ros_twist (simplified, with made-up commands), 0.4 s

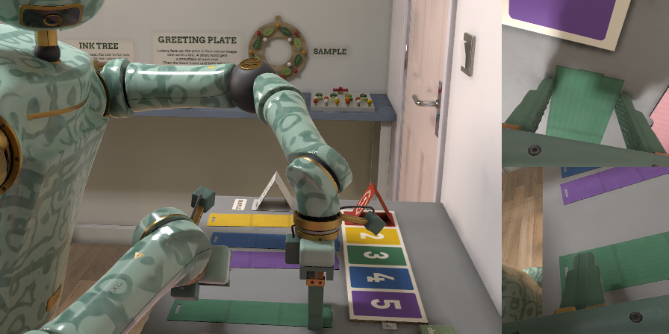R 416 -66 761, 0 82 -58, 100 -1 -1, 0. L 586 -41 705, 0 0 -100, 1 -100 0, 68. Base. Camera 583 -962 1200, -10 95 -29, 99 10 0

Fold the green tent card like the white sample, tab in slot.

right_twist: {linear: {x: 0.000, y: 0.000, z: 0.000}, angular: {x: 0.00, y: 0.00, z: 0.00}}
right_gripper: {position: 0.000}
left_twist: {linear: {x: 0.000, y: 0.000, z: 0.035}, angular: {x: 0.00, y: 0.00, z: 0.00}}
left_gripper: {position: 0.065}
cmd_vel: {linear: {x: 0.000, y: 0.000}, angular: {z: 0.000}}
